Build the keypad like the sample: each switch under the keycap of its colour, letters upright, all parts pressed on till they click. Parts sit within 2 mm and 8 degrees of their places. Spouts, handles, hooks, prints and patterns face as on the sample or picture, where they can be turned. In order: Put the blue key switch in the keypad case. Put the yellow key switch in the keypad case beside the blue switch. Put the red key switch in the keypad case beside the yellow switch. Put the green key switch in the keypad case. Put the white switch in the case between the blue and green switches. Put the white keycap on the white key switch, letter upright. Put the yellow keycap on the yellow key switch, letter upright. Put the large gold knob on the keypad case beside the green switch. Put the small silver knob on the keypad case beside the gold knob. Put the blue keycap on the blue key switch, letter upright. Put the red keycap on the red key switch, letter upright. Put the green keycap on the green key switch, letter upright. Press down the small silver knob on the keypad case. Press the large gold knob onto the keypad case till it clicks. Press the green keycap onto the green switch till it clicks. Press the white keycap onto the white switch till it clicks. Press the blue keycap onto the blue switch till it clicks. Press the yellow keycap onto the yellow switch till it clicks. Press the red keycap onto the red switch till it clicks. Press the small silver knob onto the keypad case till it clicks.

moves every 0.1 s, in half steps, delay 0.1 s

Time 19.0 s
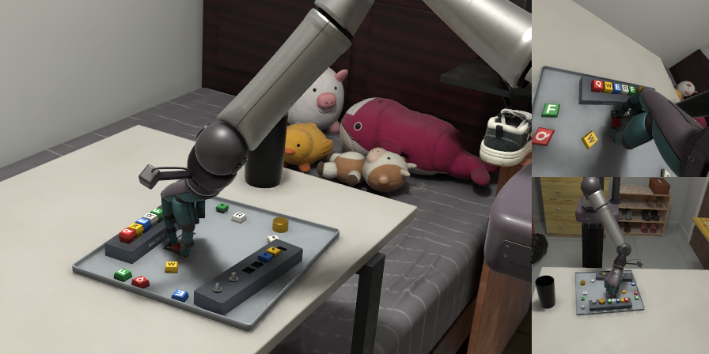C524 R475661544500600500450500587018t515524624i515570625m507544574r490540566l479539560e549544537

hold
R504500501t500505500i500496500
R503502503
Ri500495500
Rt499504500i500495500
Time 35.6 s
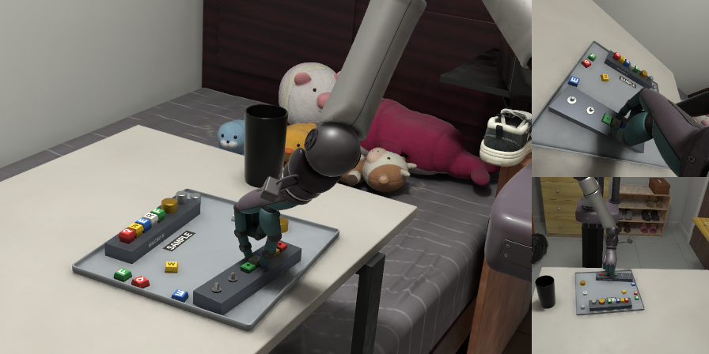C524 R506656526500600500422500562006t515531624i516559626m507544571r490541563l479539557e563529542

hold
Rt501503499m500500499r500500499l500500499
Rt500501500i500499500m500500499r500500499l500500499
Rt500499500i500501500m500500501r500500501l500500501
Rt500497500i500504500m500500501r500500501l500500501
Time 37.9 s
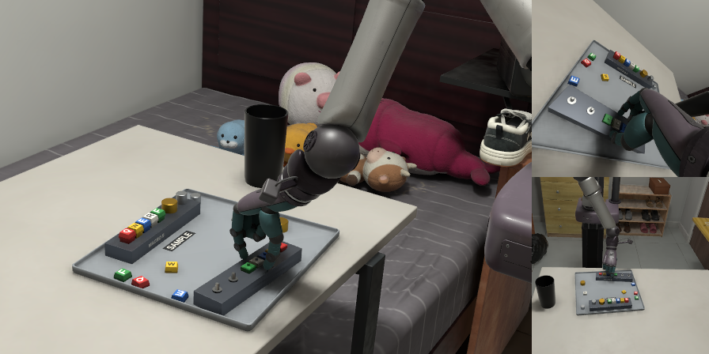C524 R506655526500600500422500562019t515522624i515569625m507544571r490540563l479539557e564527541

R496462541500460500500i500501500
R493478559500444500500r500500502
R492492569500432500500m500500502
R492504574499426502500
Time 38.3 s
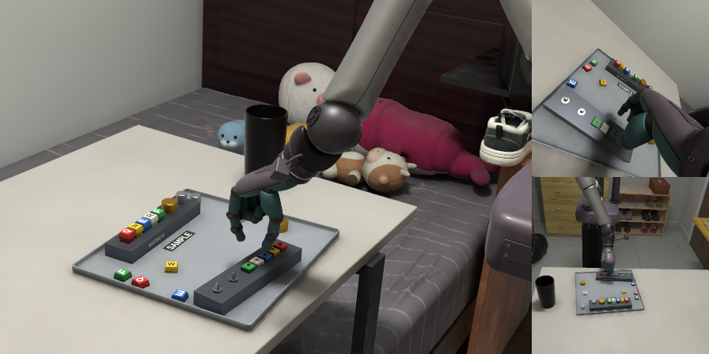C524 R505650533500600500409500542018t515524624i515570625m507543573r490540566l478539559e574523546

R493510576499424502500
R495510577499424502500
R493510576500424500500
R493510576500424500500
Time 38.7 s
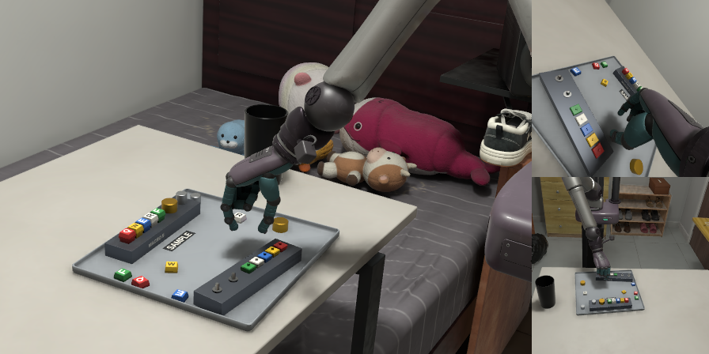C524 R503651545500600500400500499018t515524624i515570625m507543574r490540566l478539559e583530557

R493510576500426500500e524564551
R493510576500426500500e511570545
R491510576499424502500e497574537
R492510574499424502500
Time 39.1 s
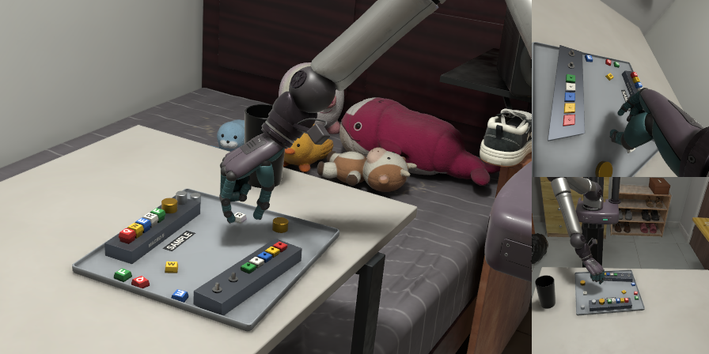C524 R501653558500600501410500456018t515524624i515570625m507543574r490540566l478539559e586541565

R492512574498426499500
R493518566498432499500
R494526557500440500500
R497534537500460500500
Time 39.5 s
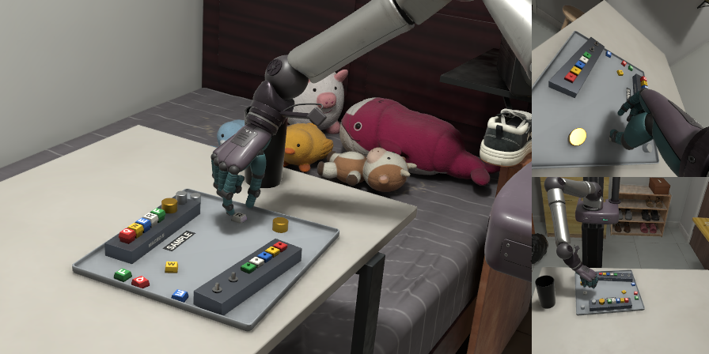C524 R499656570500600500436500423018t515524624i515570625m507543574r490540566l478539559e581555569

R499536519500478500500
R502526505
R502514501
hold
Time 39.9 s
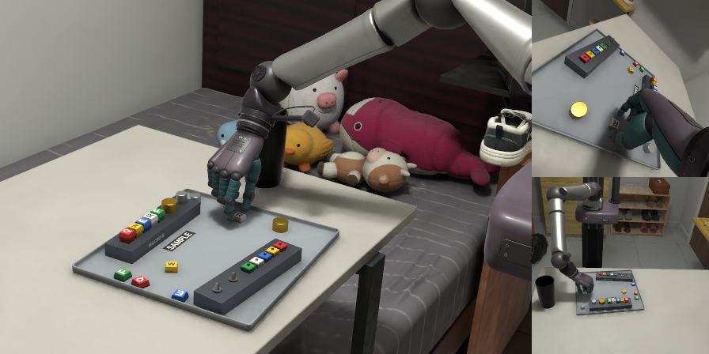C524 R499661574500600499447499415018t515524624i515570625m507543574r490540566l478539559e578562569

hold
hold
R503500499t500505500i500495500
R503502499
Rt500504500i500495500
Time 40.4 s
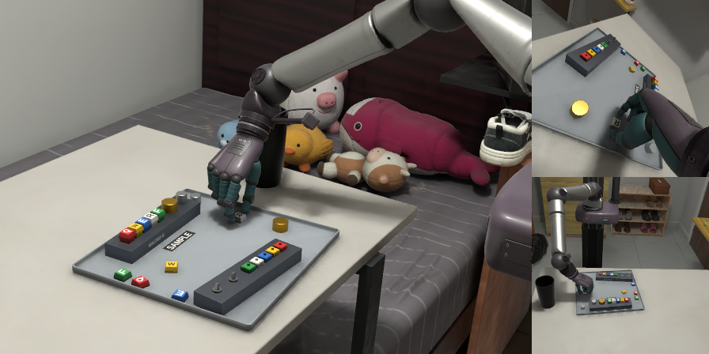C524 R499662574500600500447500415014t515526624i515568625m507543574r490540566l478539559e578562569

Rt500504500i500495500
Rt500504500i500495500
Rt500504500i500495500
Rt500504500i501494500
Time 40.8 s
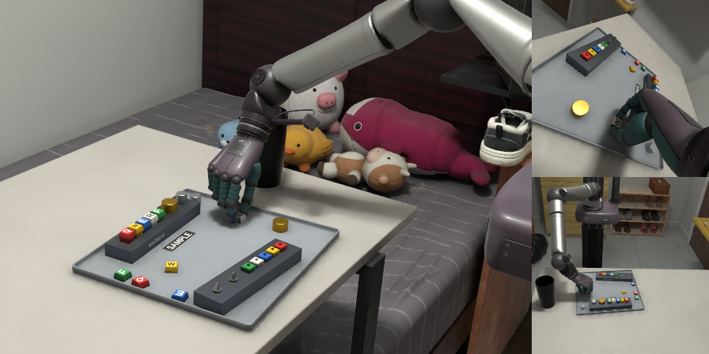C524 R499662574500600500447500415007t515531624i515562626m507543574r490540566l478539559e578562569

R503494499t500502499i500496499m500500499
R501480496500502500500m500500498r500500498l501500499
R503466491500510500500m500500497l501500498
R505462470500530500500i500499499r500500498
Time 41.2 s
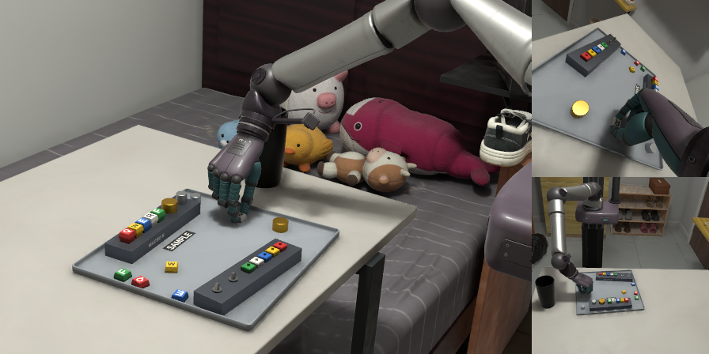C524 R499661574500600500447500415007t515531624i515561626m507544573r490540565l479539559e578560569

R510468448500550500500
R513476430500566500500
R514482422500576500500
R515484418500578500500
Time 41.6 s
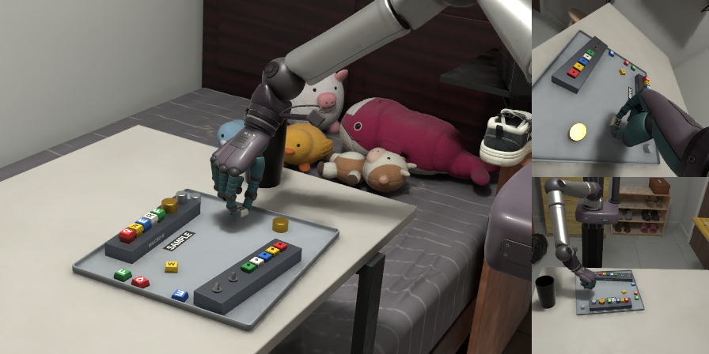C524 R500656566500600500425500434007t515531624i515561625m507544571r490540563l479539557e585546568

R515484418500580500500
R517484419500580500500
R517486419500580500500
R516486421500580500500
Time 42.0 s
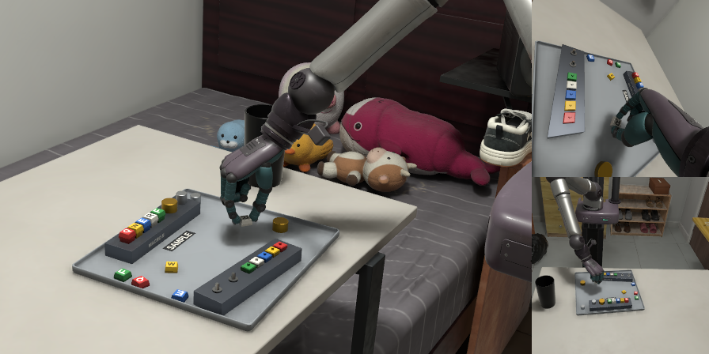C524 R502653552500600499403500475007t515531624i515561625m507544571r490540563l479539557e586533561

R516486421500580500500
R516486421503580499500e441450427
R516486421503578499500e435460423
R517486423503576499500
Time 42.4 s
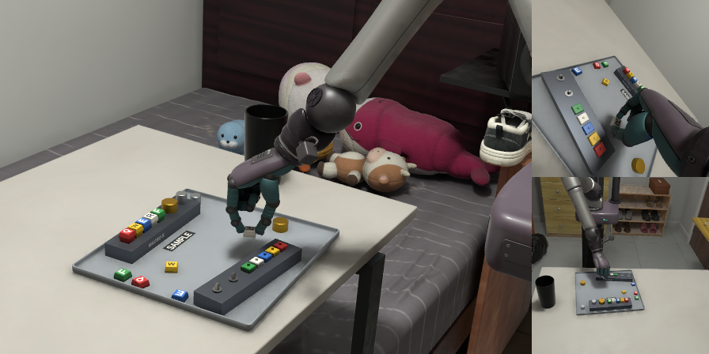C524 R504651540499600499401500516007t515531624i515561625m507544571r490540563l479539557e580526553

R515488429501572498500
R514502445501556498500
R509518465501536498500
R506520483
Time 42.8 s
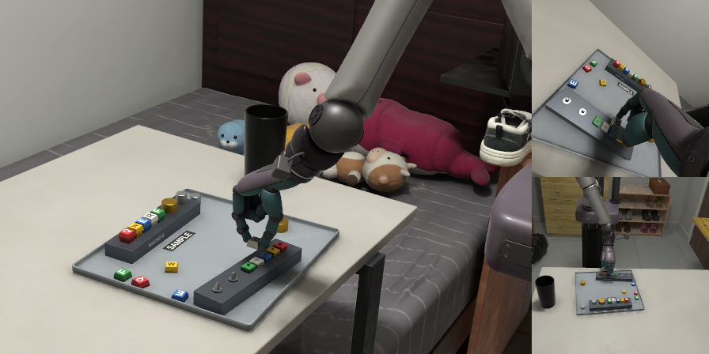C524 R506650527500600499418500557007t515531624i515561625m507544571r490540563l479539557e567523540

hold
hold
hold
R503502499502502501500
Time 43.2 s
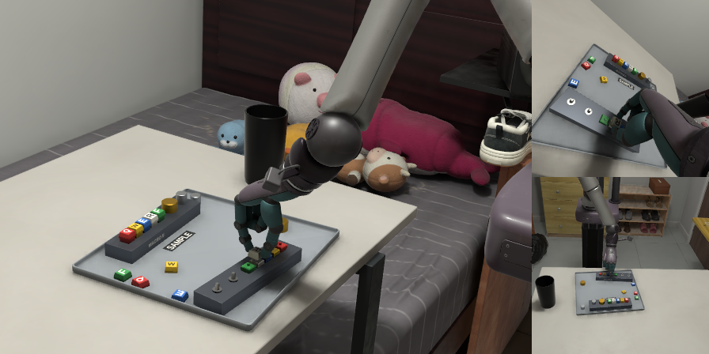C524 R507652526500600500421500561007t515531624i515561625m507544571r490540563l479539557e566525540

R503504499
R502508501
R502510501
hold
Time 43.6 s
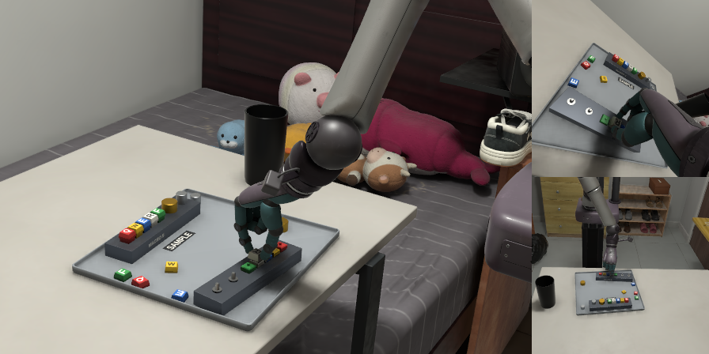C524 R507654526500600501421500562007t515531624i515561625m507544571r490540563l479539557e564526540

R503504499
hold
hold
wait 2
R504500501
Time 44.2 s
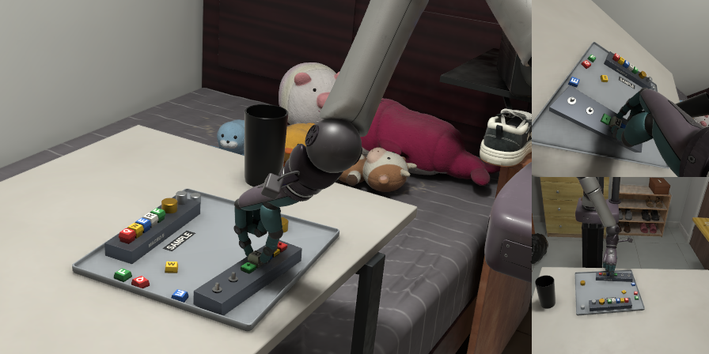C524 R507654526500600500421500562006t515531624i515561625m507544571r490540563l479539557e564526540

hold
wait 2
Rt500501500i500499500
Rt500499500i500500501
Rt500498500i500502500
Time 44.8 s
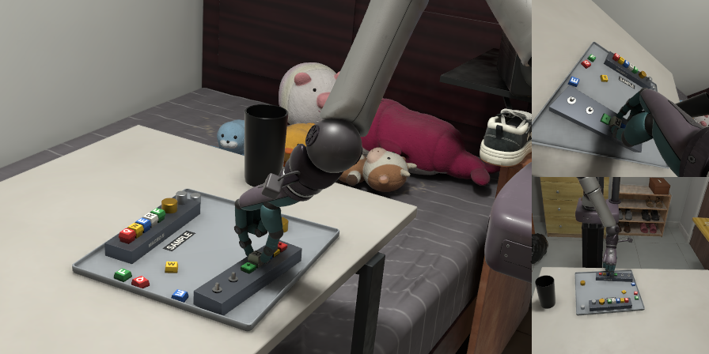C524 R507654526500600500421500562007t515531624i515562625m507544571r490540563l479539557e564526540

Rt500496500i500504500
R502500501t500493500i500508499m500500501r500500501l500500501
R502500501t500495500m500500502
Rr500500502l500500502
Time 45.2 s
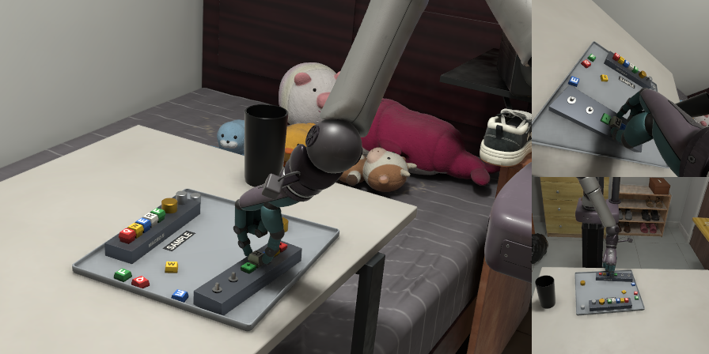C524 R507654526500600500421500562015t515525624i516567625m507543572r490540564l479539558e564527540

Rm499500502
hold
hold
R502488501
R502470501499498502500
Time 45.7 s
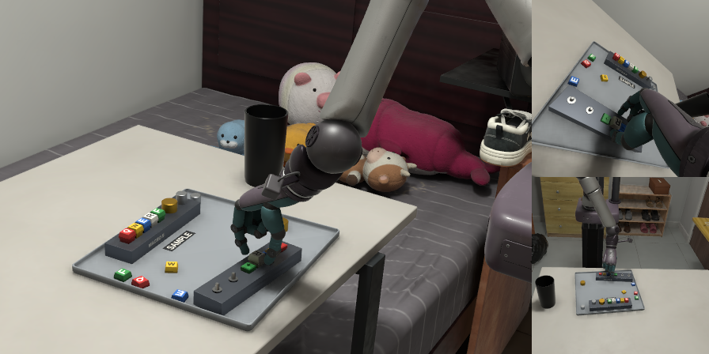C524 R507654526500600500421500562018t515524624i516570625m506543574r490540566l479539559e564526540

R496460500499484502500e531468497
R483462500498462499500e537470505
R471474504500438500500
R462488505500424500500
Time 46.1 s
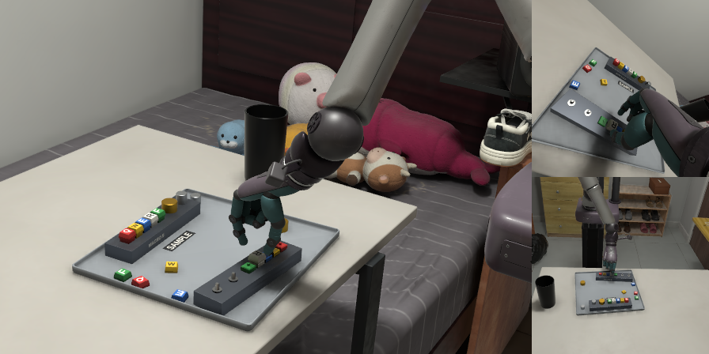C524 R505649526500600500414500551018t515524624i516570625m506543574r490540566l479539559e569522540

R459500506500416500500
R456506503500412500500
R456508505499410502500
R457508506499410502500
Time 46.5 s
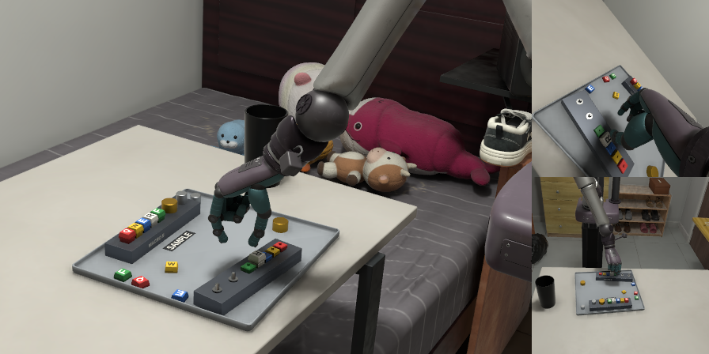C524 R497649526500600500400500505018t515524624i516570625m506543574r490540566l479539559e572525546

R459508508499410502500
R459508506499412502500
R457510506500412500500e472562524
R457510506500412500500e458566515
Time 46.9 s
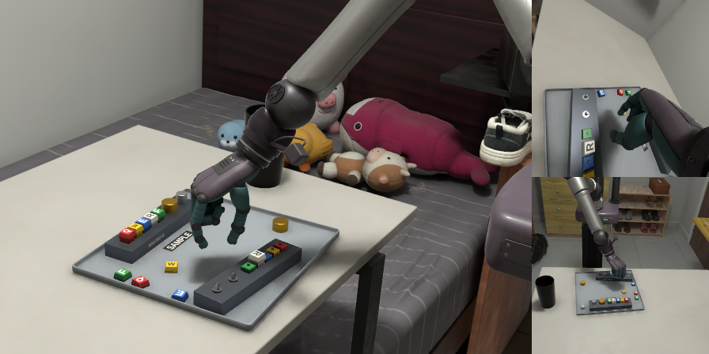C524 R490650527500600500411500454018t515524624i516570625m506543574r490540566l479539559e570534552

R458508504500412500500e449572507
R458508504498412499500e442580500
R458508504498412499500e436586489
R458508504500412500500
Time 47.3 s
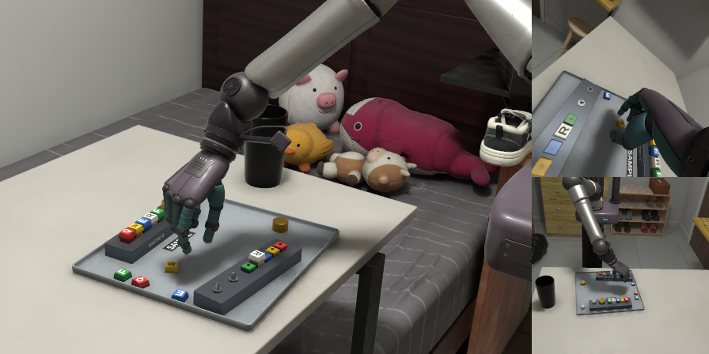C524 R482652528500600500446500416018t515524624i516570625m506543574r490540566l479539559e561546552

R461516503500416500500
R465528502500424500500
R475540504500444500500
R487544501500466500500
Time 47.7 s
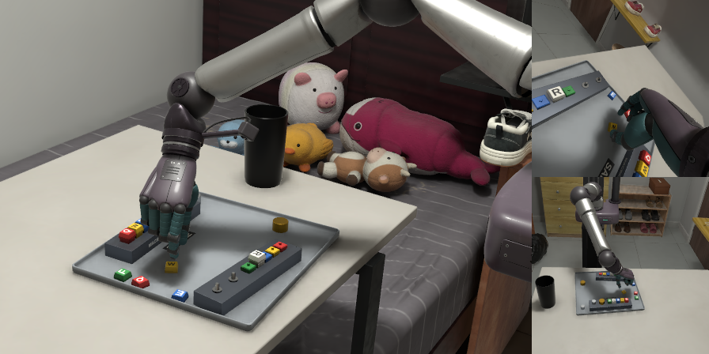C524 R475656529500600500491500400018t515524624i516570625m506543574r490540566l479539559e549562546

R496538500
R502522501
hold
hold
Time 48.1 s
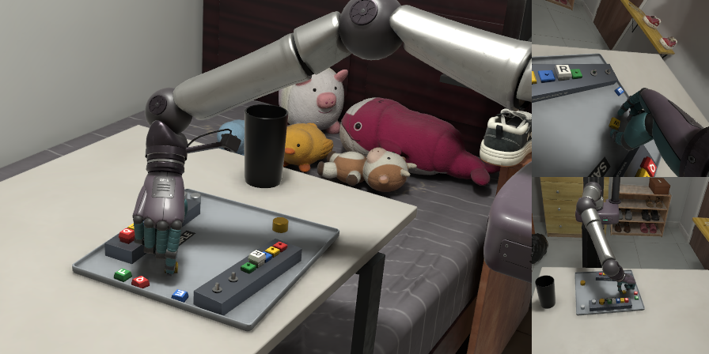C524 R473662529500600500501500400018t515524624i516570625m506543574r490540566l479539559e546568544

hold
R503500499t500504500i499497500
R503502499
Rt501504500i500497500
Rt500503500i500496500
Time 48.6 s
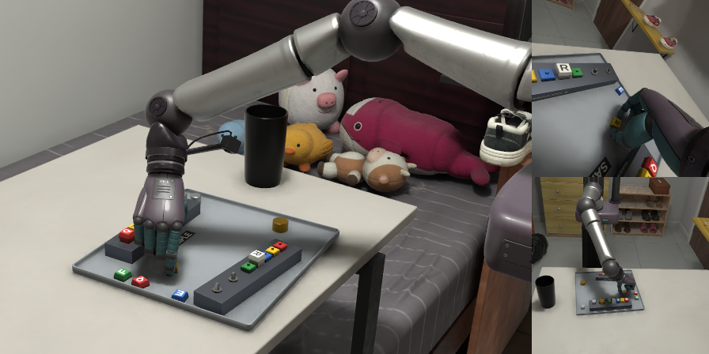C524 R473662529500600500501500400014t515527624i515568625m506543574r490540566l479539559e546569544

Rt500503500
Rt500503500i500496500
Rt500503500i500496500
R504494501t500503500i500496500
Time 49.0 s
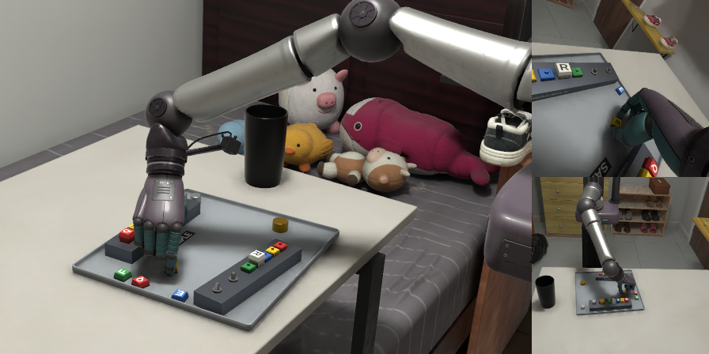C524 R473662529500600500501500400008t515531624i515564625m506543574r490540566l479539559e546569544

R504480501500502500500t500503500i500496500
R508464501500508500500t500499500i500499500
R520460503500528500500t500501499i500498499m500500499r500500499l500500499
R534462506500550500500t500503499i500496499m500500498r500500498l500500498
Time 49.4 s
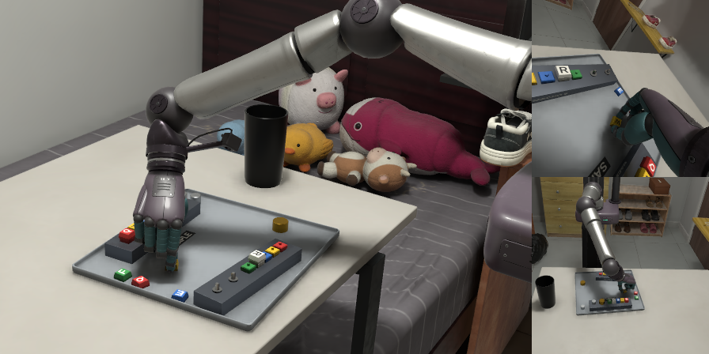C524 R474659529500600500498500400007t515531624i515562626m506543574r490540566l479539559e549564546

R547472506500568500500t500504499i500497499m500500497
R553478507498578499500r500501498
R555484507498584499500l500500499
R557486508500586500500
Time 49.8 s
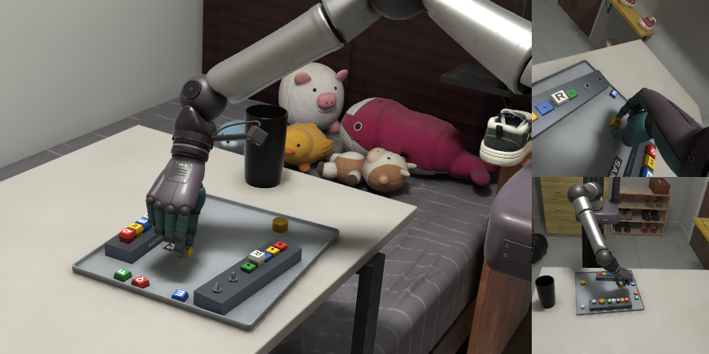C524 R481655530500600500460500408006t515532624i515562625m506544571r490541563l479539557e561549553

R557486508500586500500
R557488508500586500500
R557488508500584500500
R557488508500584500500
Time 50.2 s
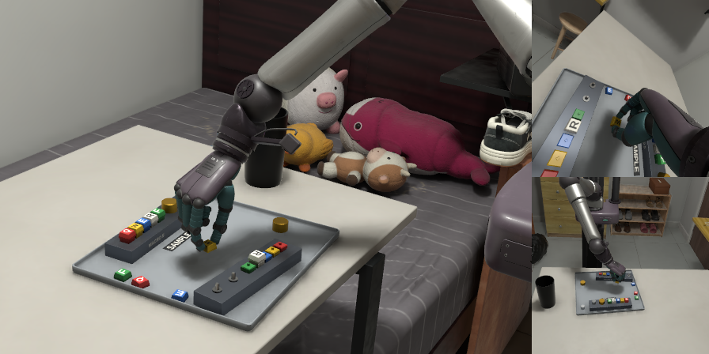C524 R490653531500600500421500439006t515532624i515562625m506544571r490541563l478539557e572536555

R557486508502584501500
R555486507502586501500
R554488509502586501500
R555488507500584500500e514466480
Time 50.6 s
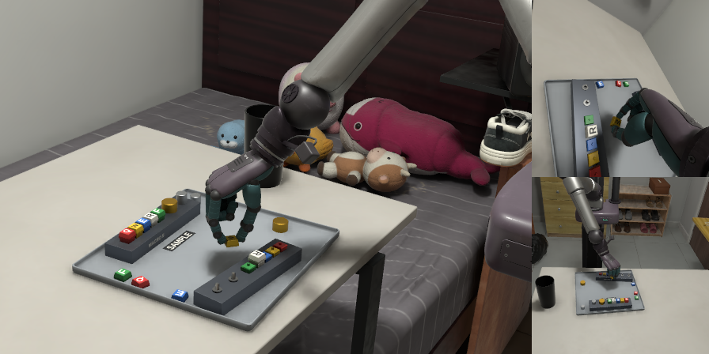C524 R499650532500600500401500484006t515532624i515562625m506544571r490541563l478539557e578528553

R555488507500584500500e506470477
R557488508501584498500e499474474
R554490509501582498500
R550496508503576499500
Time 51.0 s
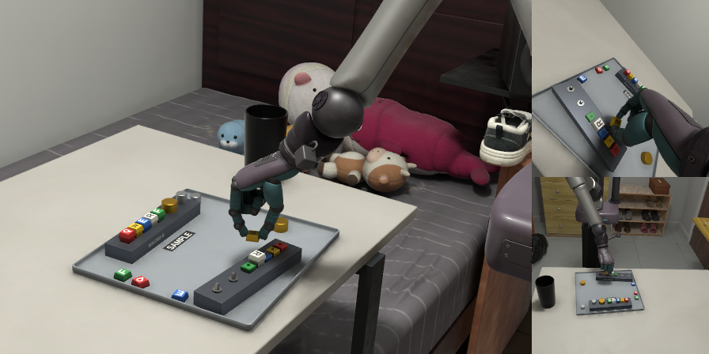C524 R508649534500600499406500533006t515532624i515562625m506544571r490541563l478539557e579523549

R537514505503556499500
R523528502503532499500
R510528502
R504516500500504500500
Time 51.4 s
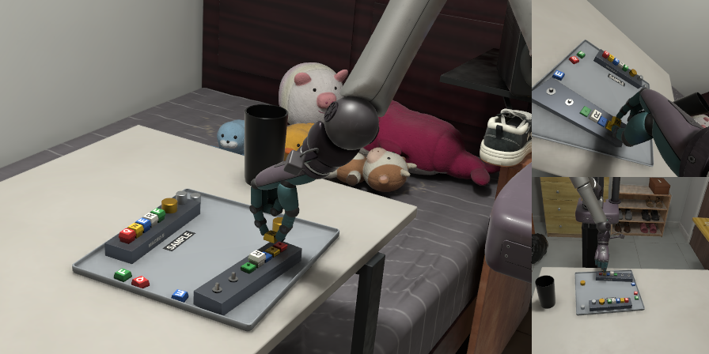C524 R513651535500600500420500560006t515532624i515562625m506544571r490541563l478539557e575525548

hold
hold
hold
R500502500
R500504500
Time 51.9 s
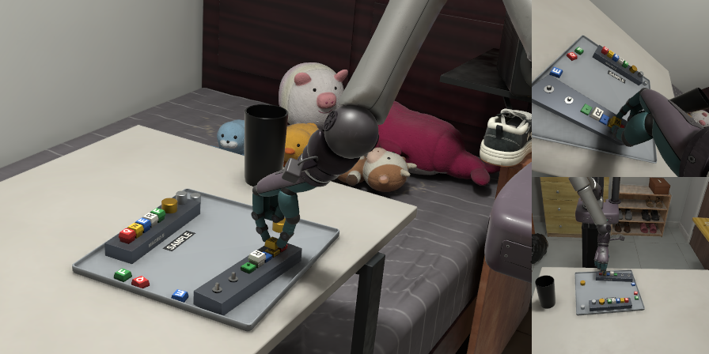C524 R513652535500600500421500561006t515532624i515562625m506544571r490541563l478539557e574526549

R502508501500502500500
R502510501
hold
hold
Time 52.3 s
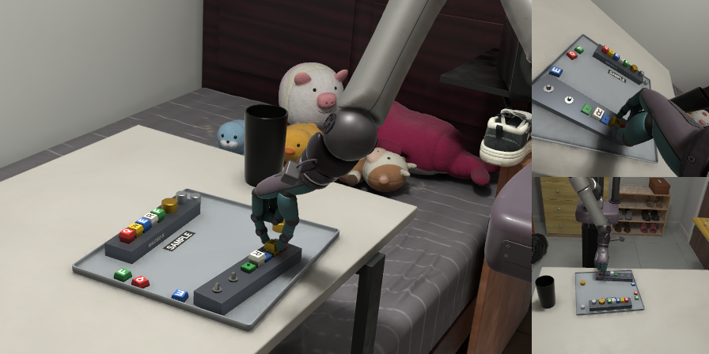C524 R513654535500600500421500562006t515532624i515562625m506544571r490541563l478539557e573527549

hold
Rt501502500i500498500
Rt500501500i500499500
Rt500499500i500501500
Rt500497500i500503500
Rt500495500i500505500
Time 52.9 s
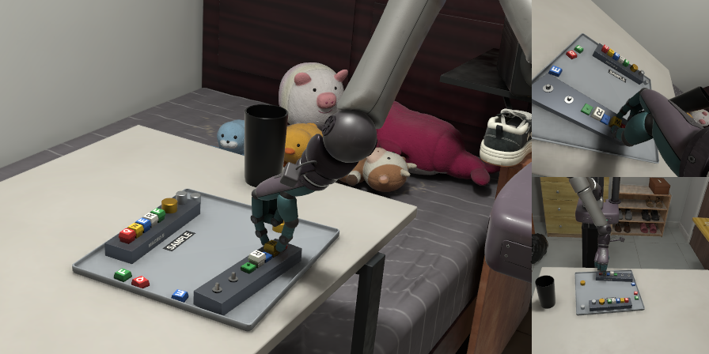C524 R513654535500600500421500562007t515531624i515562625m506543571r490541563l478539557e573528549

Rt500489500i500512500m500500502r500500502l500500501
R503500499t500491500i499509500l500500502
Rm500500502
Rm500500502r500499501
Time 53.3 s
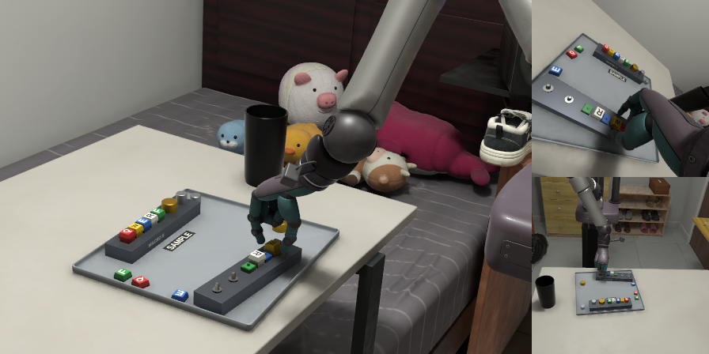C524 R513654535500600500421500562022t515521624i515573625m506543573r490541564l478539558e573528549

Rr500499501l501500501
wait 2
R502496501
R502480505
R503468514
